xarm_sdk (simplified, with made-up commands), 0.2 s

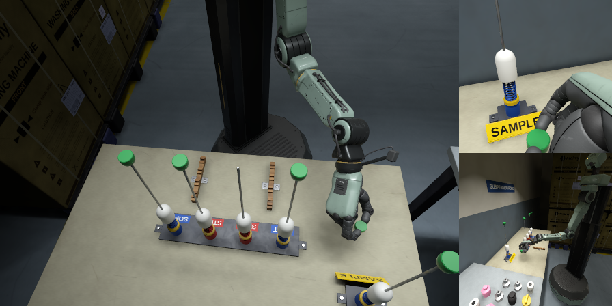R 680 -240 109, 58 12 -81, 20 -98 0, 12, tips 23 35 128, 23 77 131, 8 53 77, -13 50 69. Base. Camera 712 -630 888, -48 28 -83, 60 79 -8
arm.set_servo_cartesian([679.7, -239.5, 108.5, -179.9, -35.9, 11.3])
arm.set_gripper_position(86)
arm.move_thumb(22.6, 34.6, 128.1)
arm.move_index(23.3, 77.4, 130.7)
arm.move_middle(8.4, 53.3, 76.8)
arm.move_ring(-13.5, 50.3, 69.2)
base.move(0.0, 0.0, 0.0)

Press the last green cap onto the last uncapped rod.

arm.set_servo_cartesian([646.4, -261.5, 145.4, -179.9, -35.9, 6.8])
arm.set_gripper_position(0)
arm.move_thumb(23.4, 46.4, 123.6)
arm.move_index(25.4, 64.2, 124.8)
arm.move_middle(8.4, 53.1, 76.9)
arm.move_ring(-13.4, 50.6, 68.3)
base.move(0.2, 0.0, 0.0)
